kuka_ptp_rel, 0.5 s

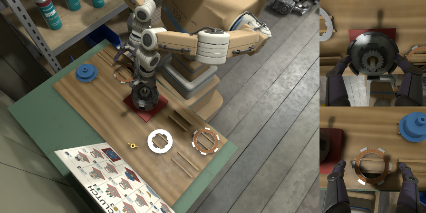R joints 119 0 -118 125 -67 -23 -64, 400 -95 63, 53 6 -85, 10 -99 0, 126, tips 0 -75 146, 0 74 146. L joints 122 3 -116 92 -65 22 -85, 427 96 101, 11 1 -99, 11 -99 0, 104, tips 0 61 146, 0 -60 147. Torso joints 399. Base. Camera 711 500 970, -30 -32 -90, -76 65 2

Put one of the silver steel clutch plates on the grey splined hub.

R: PTP_REL {A1 -5.10, A2 -1.96, A3 -3.13, A4 -2.64, A5 0.71, A6 -4.68, A7 -0.16}
R: GRIP(125.9)
L: PTP_REL {A1 0.09, A2 0.03, A3 0.00, A4 -0.05, A5 -0.03, A6 0.11, A7 -0.08}
L: GRIP(108.0)
L: SET_thumb({thumb_x 0.0, thumb_y 8.5, thumb_z -0.8})
L: SET_index({index_x 0.0, index_y -11.9, index_z -1.1})
